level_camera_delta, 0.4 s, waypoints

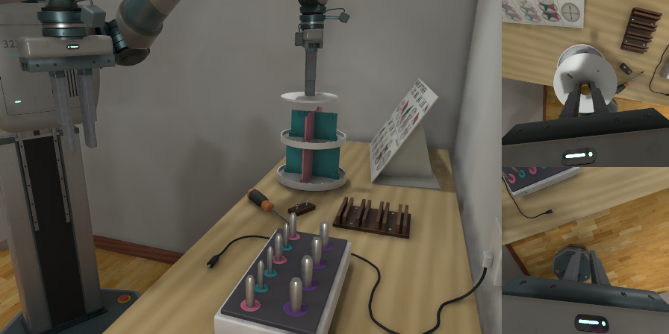R -282 184 671, 0 100 0, -74 0 -67, 22. L 165 182 1195, 0 100 -1, -4 -1 -100, 25. Base. Camera 456, 0 32 95, 100 1 0

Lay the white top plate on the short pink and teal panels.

R499500500500500499500 L514508508500464500475 B500500500
